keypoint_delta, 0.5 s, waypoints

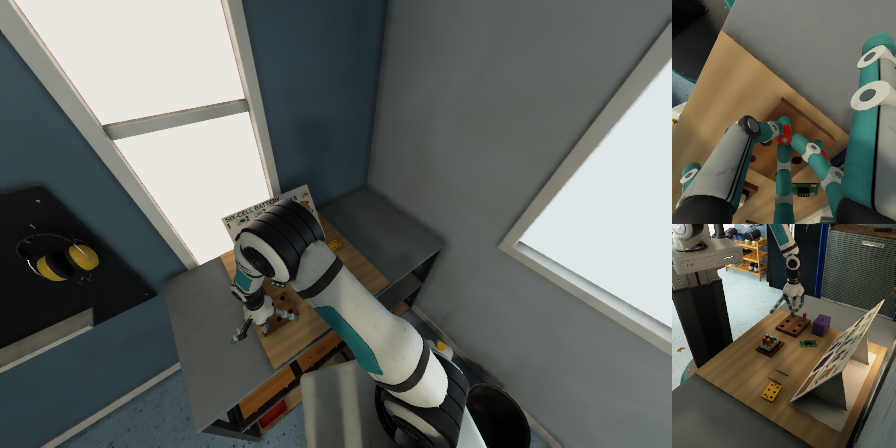R -261 857 353, 0 100 0, -37 0 93, 14, tips 0 -15 146, 111 -36 131, 9 13 146, -9 12 146, -111 -36 131. Base. Camera 1739, 0 70 71, 100 0 0

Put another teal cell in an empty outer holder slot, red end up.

R514458513496501513504501486t500511494i489504509m493491494r506491494l511504509 B500500500
